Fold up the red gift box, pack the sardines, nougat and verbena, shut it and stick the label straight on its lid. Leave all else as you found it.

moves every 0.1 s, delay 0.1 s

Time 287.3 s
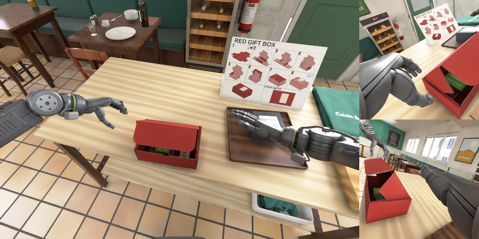C551 R551614326440579511450453573025t547587562i523621581m504629586r485621582l466603572e625558251 L448607342540591493450516415048t512490605i517430606m504430605r489430602l477428592e376573263 E500550

R532486504518487487500 L544473490514483512500t500501500m500501500
R522490503512491491500 L551486484515483501500t500498500i500503500m500503500r500502500l500503500
R514493501508495494500 L558496479515485491500t501489498i500508499m500506499
R507496500504497497500 L562505475515486484500t500499500i500502500m500502500r500502500l500501500
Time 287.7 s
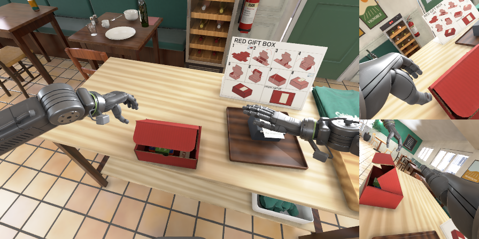C551 R562610327450585519433449554025t547587562i523621581m504629586r485621582l466603572e626555246 L464600337528595516466525409036t513484605i517436605m504435605r489435602l477433592e380575270 E500550

L562511475515488480500t500495499i500503500m500502500r500501500l500501500
L550518484512491483500t499504500i500498500
L533523494508494488500m500501500e525541496
L517520501i500499500
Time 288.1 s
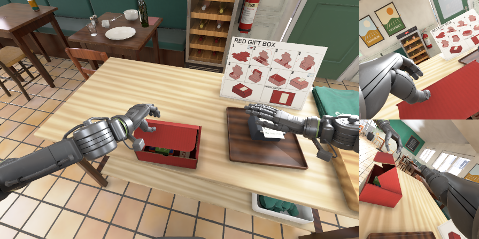C551 R563609328451585520432449553025t547587562i523621581m504629586r485621582l466603572e626555246 L481604332541586531481541411032t513482604i518437605m504437605r489436602l477434592e387589271 E500550

hold
hold
L499501499
hold
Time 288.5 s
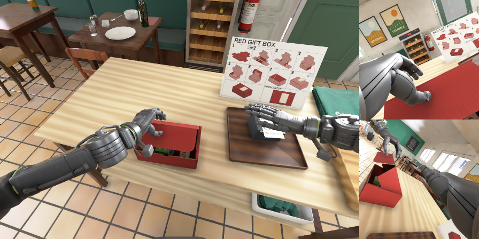C551 R563609328451585520432449553025t547587562i523621581m504629586r485621582l466603572e626555246 L484608333544584533484544411035t512484604i518437605m504437605r489436602l477434592e391595270 E500550

hold
Lt500501501
hold
R498499499 L498500500
hold
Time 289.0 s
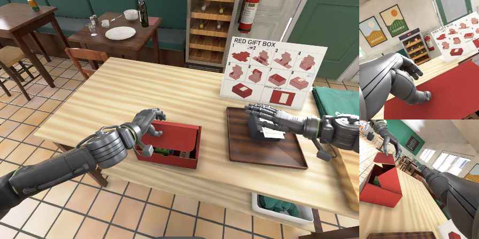C551 R563609328451585520432449553025t547587562i523621581m504629586r485621582l466603572e626555246 L484608333544584533484544411035t512484605i518437605m504437605r489436602l477434592e391595270 E500550

Lt500501500
hold
Lt500501499
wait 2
L500509501502501499500t500499500
